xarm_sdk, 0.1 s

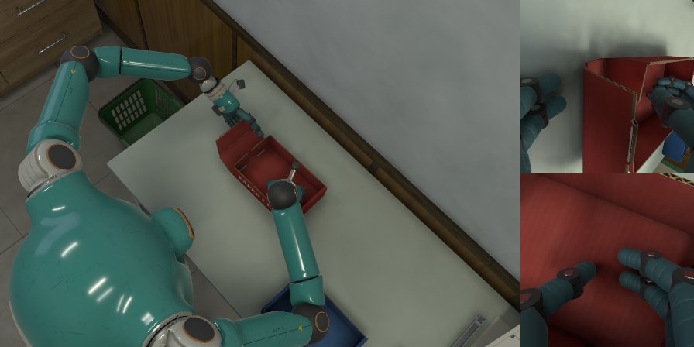R 506 -33 25, 40 25 -88, 49 -87 -2, 20, tips 0 -19 146, 12 17 147, -12 18 146. L 533 161 56, 21 -71 -67, 4 -68 73, 79, tips 0 49 145, 12 -48 147, -12 -46 147. Base. Camera 27 -365 1401, 30 27 -91, 76 -65 5
right.set_servo_cartesian([505.8, -33.1, 25.3, -178.5, -28.0, 28.5])
right.set_gripper_position(133)
right.move_thumb(0.0, -19.0, 145.6)
right.move_index(11.5, 17.5, 146.6)
right.move_middle(-11.5, 18.1, 146.3)
left.set_servo_cartesian([533.5, 160.9, 55.8, 132.8, -6.4, 10.6])
left.set_gripper_position(530)
left.move_thumb(0.0, 48.8, 145.4)
left.move_index(11.5, -48.5, 146.9)
left.move_middle(-11.5, -45.5, 146.9)
base.move(0.0, 0.0, 0.0)

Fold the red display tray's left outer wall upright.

right.set_servo_cartesian([505.3, -33.9, 15.6, -177.9, -27.6, 28.0])
right.set_gripper_position(161)
right.move_thumb(0.0, -18.9, 146.0)
right.move_index(11.5, 17.7, 146.7)
right.move_middle(-11.5, 25.8, 149.7)
left.set_servo_cartesian([534.5, 160.9, 54.9, 132.7, -6.4, 10.7])
left.set_gripper_position(533)
left.move_index(11.5, -47.5, 146.8)
left.move_middle(-11.5, -47.5, 146.9)
base.move(-0.1, 0.2, 0.0)
